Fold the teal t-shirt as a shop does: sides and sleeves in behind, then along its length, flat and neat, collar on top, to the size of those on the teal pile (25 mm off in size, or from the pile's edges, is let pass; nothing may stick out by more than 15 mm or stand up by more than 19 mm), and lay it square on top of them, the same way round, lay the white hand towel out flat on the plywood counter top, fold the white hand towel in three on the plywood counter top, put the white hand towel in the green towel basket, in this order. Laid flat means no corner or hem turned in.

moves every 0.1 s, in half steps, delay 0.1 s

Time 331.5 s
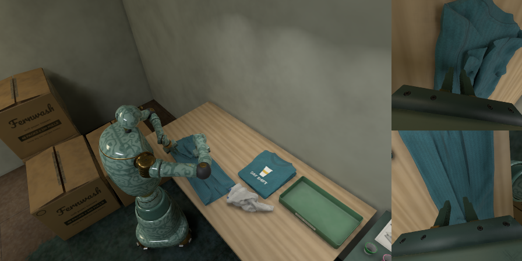C542 R467828520500600500411500455030e471764448 L412852570532594516583465542015e364787625

L500448500490498522500
L504448501490500522500
L510454499489500520500
L523460499491498518500
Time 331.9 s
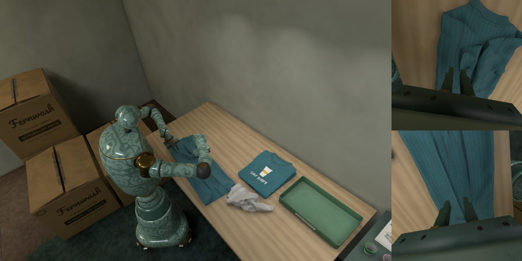C542 R467828520500600500411500455030e471764448 L413842570516598508588482545015e368778627

L537466499490500516500
L546472500492500515500
L550476499493500513500
L547482498495500510500
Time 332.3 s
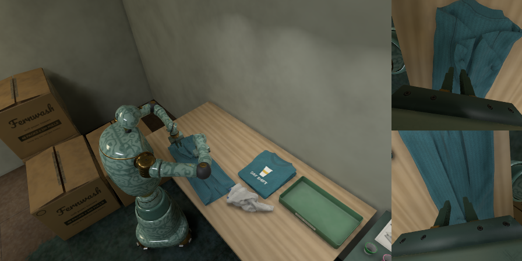C542 R467828520500600500411500455030e471764448 L423835570505600502589495545015e375772625

L540486500497500509500
L523492499497500505500
L508496500
hold
